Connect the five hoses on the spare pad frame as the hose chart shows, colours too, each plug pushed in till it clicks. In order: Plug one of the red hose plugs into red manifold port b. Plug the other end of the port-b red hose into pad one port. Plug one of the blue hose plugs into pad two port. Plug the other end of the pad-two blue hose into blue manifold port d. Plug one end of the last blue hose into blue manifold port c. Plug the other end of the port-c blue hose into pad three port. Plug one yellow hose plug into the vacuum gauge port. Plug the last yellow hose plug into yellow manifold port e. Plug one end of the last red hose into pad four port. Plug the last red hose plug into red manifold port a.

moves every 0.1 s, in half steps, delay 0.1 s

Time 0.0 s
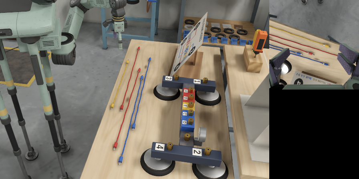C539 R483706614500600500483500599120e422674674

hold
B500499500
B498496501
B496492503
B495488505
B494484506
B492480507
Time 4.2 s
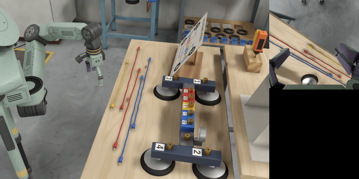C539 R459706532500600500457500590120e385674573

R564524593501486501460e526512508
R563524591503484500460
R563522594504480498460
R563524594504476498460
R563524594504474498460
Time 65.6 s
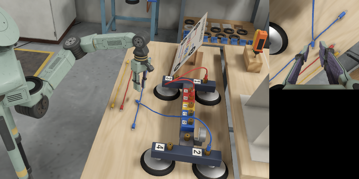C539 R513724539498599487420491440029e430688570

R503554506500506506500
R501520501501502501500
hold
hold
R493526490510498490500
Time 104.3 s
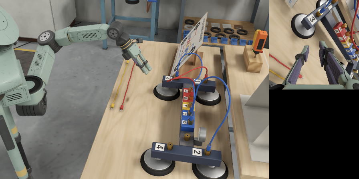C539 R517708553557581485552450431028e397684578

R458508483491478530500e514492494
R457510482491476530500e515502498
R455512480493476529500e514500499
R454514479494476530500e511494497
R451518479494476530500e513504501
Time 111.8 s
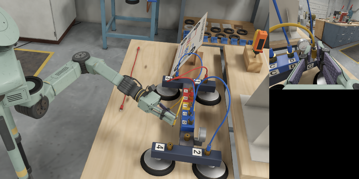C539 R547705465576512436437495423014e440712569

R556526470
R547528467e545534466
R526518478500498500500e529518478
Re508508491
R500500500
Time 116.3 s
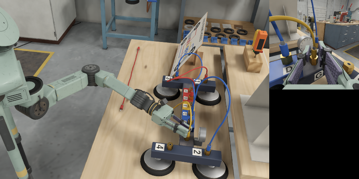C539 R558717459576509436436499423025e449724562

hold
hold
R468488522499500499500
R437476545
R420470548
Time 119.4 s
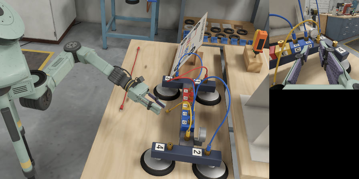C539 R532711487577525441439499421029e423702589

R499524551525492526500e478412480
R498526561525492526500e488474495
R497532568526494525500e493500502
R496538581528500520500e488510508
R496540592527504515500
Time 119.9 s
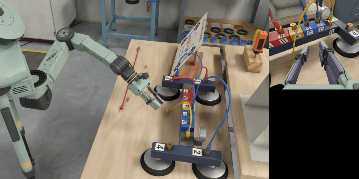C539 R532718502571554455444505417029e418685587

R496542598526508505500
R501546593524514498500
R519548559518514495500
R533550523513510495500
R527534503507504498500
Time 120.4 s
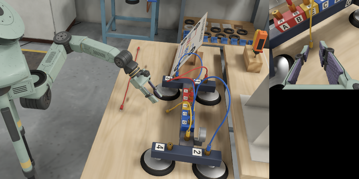C539 R533730525566565462437520425029e413693591

R511512500
hold
hold
R524518486504496501500
R546534474507494504500
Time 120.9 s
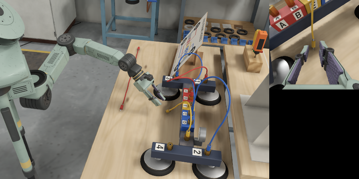C539 R536734525566566463436523427029e416695590

R551540468507496504500
R540534477
R526522486
R514512494
R506504497
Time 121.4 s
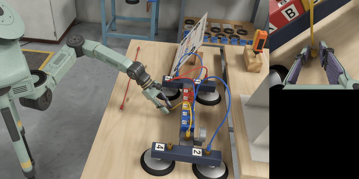C539 R547743519565569468437524426029e429694585

hold
hold
R500500500500500500472
hold
hold
hold
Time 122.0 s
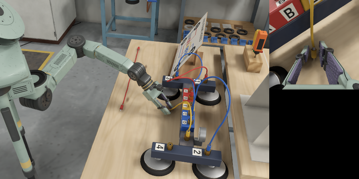C539 R547743519565569468437524426024e430694585

hold
hold
hold
hold
hold
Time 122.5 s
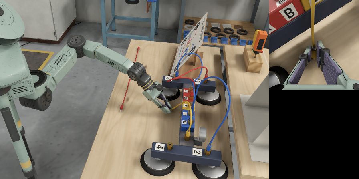C539 R547743519565569468437524426014e430694585

hold
R487472505499498499500
R479446508497496494500
R487440502490492488500
R504452493481488482500
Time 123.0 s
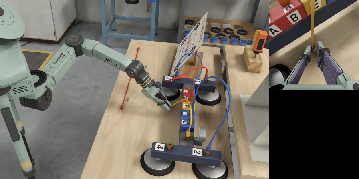C539 R545738520567567468439525425013e427692586

R512460487478486480500
R514458483478486477500
R512456481476488475500
R513456480475488477500
R515452481475490477500
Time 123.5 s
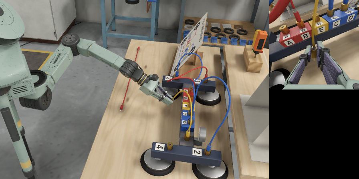C539 R548724516582545465454518413013e423698589

R518446478475490477500e519584504
R519440477475490477500
R520434472475490477500
R526424469475492477500e547568478
R533424465480494481500e556544473
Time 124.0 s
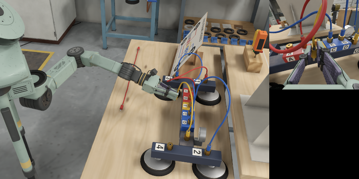C539 R552711510591522466463507407013e428716588

R544454467487496488500e560530468
R551492471494498492500e555526467
R553518478
R549524483
R531520490
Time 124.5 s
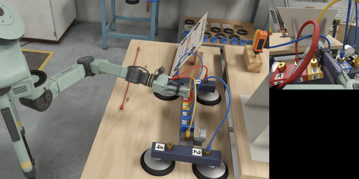C539 R563702502594509467467500406013e442724580

R511508497
hold
hold
hold
R501508501499500501500
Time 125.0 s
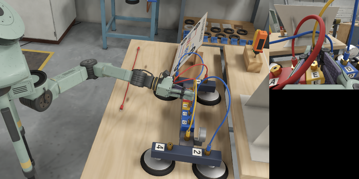C539 R567704501594509467467500406013e445725578

R501514501
R501518501
R500516500
R500516500
R501520501
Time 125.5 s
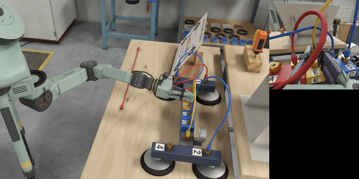C539 R567707501594509467467500406013e444728578

hold
R503512500
hold
hold
R503514500
R503520500
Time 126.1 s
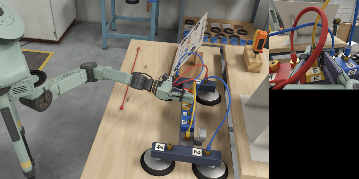C539 R567709501594508467467500406013e444730578

R504528501
R506536500
R506542500502500507500e500498500
R506546500502500510500e497496503
R506542500
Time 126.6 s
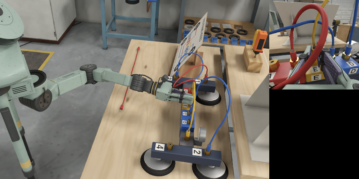C539 R567710501594506467466500406014e444733577

hold
hold
R503514500502500507500
R503500500
R503498500
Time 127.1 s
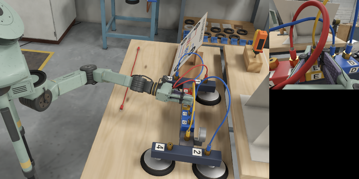C539 R567711501594507466466499406013e443734577

hold
R500498500
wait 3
R500498500501500499514
hold
hold
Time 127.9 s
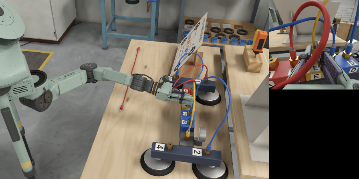C539 R567711501594509467467499406014e444731578

hold
hold
hold
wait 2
R458500516
R415498530e429504541
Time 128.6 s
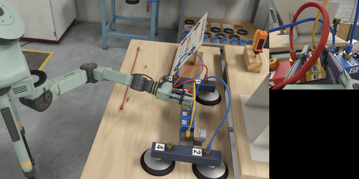C539 R567711501594509467467500406028e444731578

R394496538497500503500e408502549
R398498533496500507500e412494541
R417502527491498516500e428482534
R437504521484496526500e450464524
R448506515481494532500e463454520
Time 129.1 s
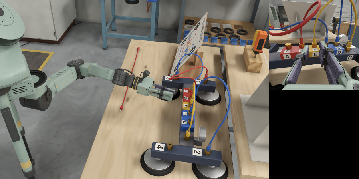C539 R542711510594514468468493405028e421729589

R459508511480494533500e472456515
R462508511480494533500e481456509
R462506511480492533500e479460511
R462506511480492533500
R464506510481492532500
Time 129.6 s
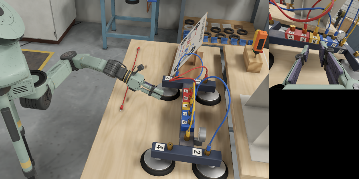C539 R532712513589534469479470407028e416721592

R465508511481490532500
R465508511483488533500
R465508511483488533500
R465506511484486532500
R464506513484484532500
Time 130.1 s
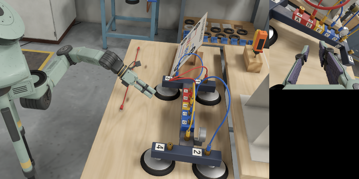C539 R523714516579553470499452412028e413714593

R464508513484484532500
R466508513487484532500
R468508511487482532500
R466506510488480530500
R466506513488480530500
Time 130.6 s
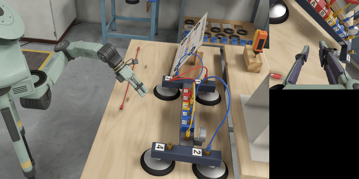C539 R513716520566570473527444422028e411706593

R468508514490480531500
R469510512491480530500
R469508512493478531500
R469508512494476530500
R469508512495476528500
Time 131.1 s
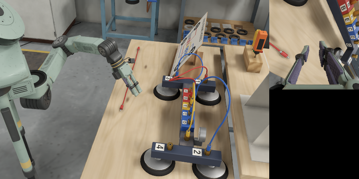C539 R505718523549584477556449434028e410698592

R471510514495476528500
R472510515497474530500
R474510514498474528500
R472508512498474528500
R474508514498474528500
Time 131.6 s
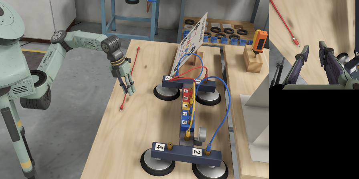C539 R496721527528595484583467454028e410688590

R475510515500474527500
R477512516502474527500
R481516520502474527500
R485522522504474525500
R489542517504478520500
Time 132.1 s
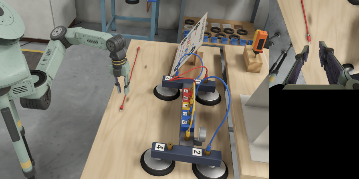C539 R491724531510599488596487474028e411683587

R493558510503486511500
R497544506
hold
R500500500500500500500
R500500500
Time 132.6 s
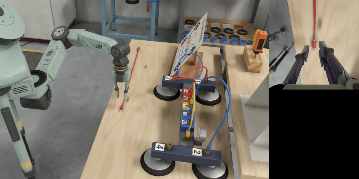C539 R489733534501600491599498485028e413683587

R500506500
R503532497500502500500
R504560496
R503566497501502501500
R500554497
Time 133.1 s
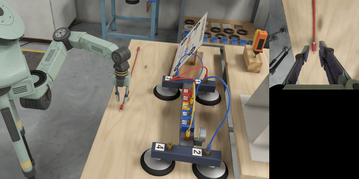C539 R490742533500600491599498484028e414686588

R501534499500502500500
R500518500e500518506
R500508500
hold
hold
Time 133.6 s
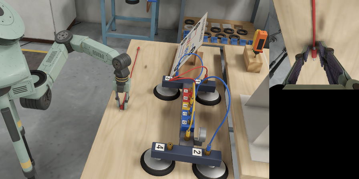C539 R490748533500600491598499483028e415690589

R500500500500500500473
hold
hold
hold
hold
hold
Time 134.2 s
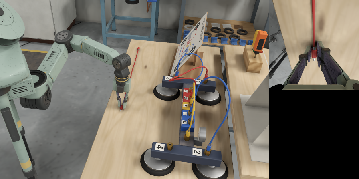C539 R490748533500600491598499483014e415690589

hold
hold
hold
hold
R501466496501500499500
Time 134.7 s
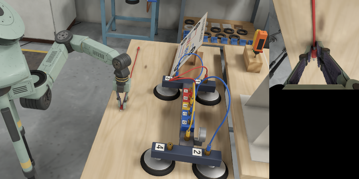C539 R490748533500600491598499483014e415690589

R504436487501502496500
R516430460505510486500
R527448435508518477500
R534456420510522471500e545492484
R535458415509524470500e556506484
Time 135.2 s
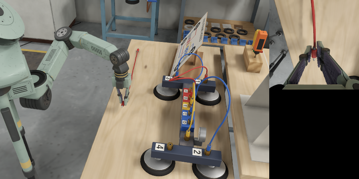C539 R493736526509599494597490476014e418683586

R532462418510522471500e553494478
R531462417512522470500e557494474
R528462417514522470500e561496469
R527464418513522471500e559490462
R525466417515520473500e566494458
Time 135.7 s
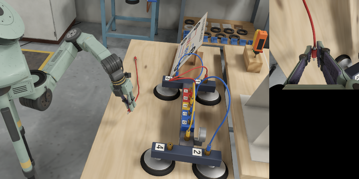C539 R501725503535594500584469455014e433682579

R521468419516520471500e566494452
R520470420519520471500e569498447
R518470419520520472500e564486440
R517472420519518474500e557478433
R514472420520516472500e558484429
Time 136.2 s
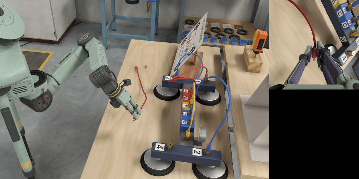C539 R506717481558581506564459435014e451679565

R513474422523516472500e551480425
R513474419525516474500e549480418
R511474423525516474500e544486418
R513476427525514474500e535484421
R523478437526514472500e531492428
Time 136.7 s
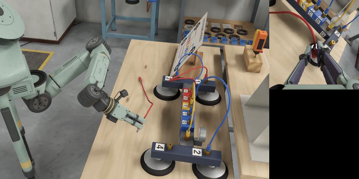C539 R510710460577563511543461419014e464674544

R535478451526512475500e523496443
R547480467526510475500e515498457
R554480480527510474500e514508470
R559482484529508475500e512506476
R562484486529508475500e510508477
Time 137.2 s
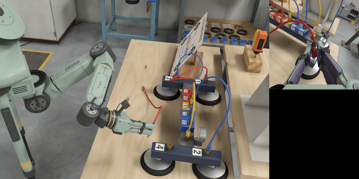C539 R520704448591540515527474407014e470673529

R560484488530506476500e512512478
R556488489530504476500e510506477
R549504491526504478500
R542522493522504482500
R527546495515502490500
